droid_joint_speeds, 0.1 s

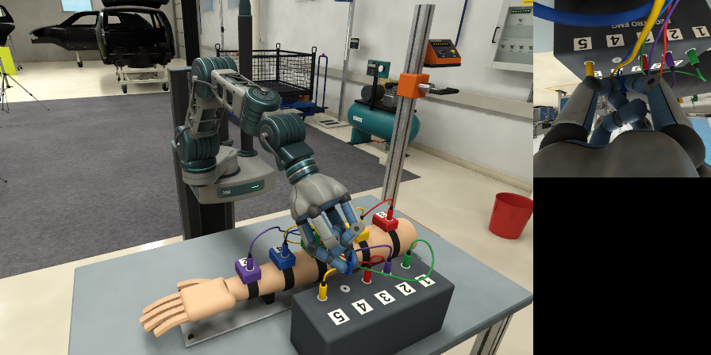R joints 40 -48 29 82 -4 24 -33, 803 -8 186, 69 15 -70, 48 64 61, 0, tips 0 -15 159, 19 0 159, 0 -15 129, 24 0 98. Torso joints 535. Base. Camera 1150 -339 552, -81 40 -42, 44 90 1

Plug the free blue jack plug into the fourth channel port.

[-0.01, 0.01, 0.04, 0.00, 0.00, -0.04, 0.00, 1.00, 0.000, 0.000, 0.000, 0.000, 0.000, 0.000, 0.000, 0.000, 0.000, 0.000, 0.000, 0.000, 0.000, 0.000, 0.000, 0.00]
